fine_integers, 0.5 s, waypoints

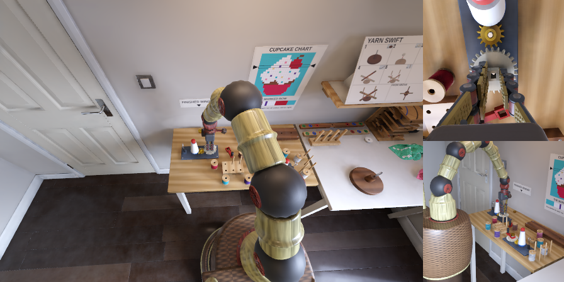R 632 121 73, 1 0 -100, 99 -11 1, 17. Base. Camera 52 185 977, 57 -7 -82, -12 -99 0
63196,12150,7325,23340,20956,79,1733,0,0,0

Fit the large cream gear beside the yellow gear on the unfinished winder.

63203,12146,6108,23341,20952,72,816,4,3,0
